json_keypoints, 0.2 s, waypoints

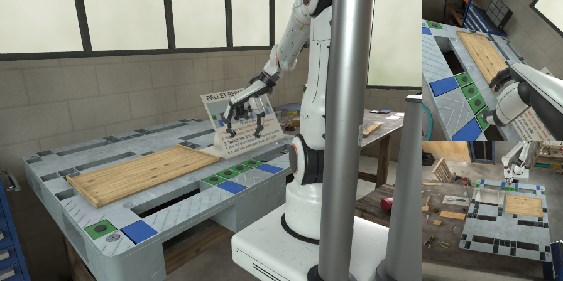R 434 -155 1128, 1 -1 -100, 86 51 1, 70, tips 21 21 176, 34 112 178, 9 112 178, -14 57 94, -31 55 85. Base. Camera -250 589 1396, 73 -62 -28, -66 -75 -6
{"arm": {"points": [432.8, -154.4, 1247.6, 395.1, -178.0, 1127.3, 472.8, -132.1, 1127.8], "thumb": [21.4, 20.8, 176.4], "index": [33.5, 112.3, 177.9], "middle": [8.8, 112.3, 177.9], "ring": [-13.8, 56.9, 93.8], "little": [-30.6, 55.2, 84.7]}, "base": [0.0, 0.0, 0.000]}

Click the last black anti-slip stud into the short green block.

{"arm": {"points": [433.9, -155.0, 1251.8, 395.5, -178.0, 1131.7, 473.2, -132.1, 1131.9], "thumb": [21.4, 20.9, 176.4], "index": [33.6, 112.4, 177.5], "middle": [8.8, 112.1, 177.9], "ring": [-13.8, 56.5, 94.0], "little": [-30.0, 55.1, 84.2]}, "base": [0.0, -0.1, 0.000]}
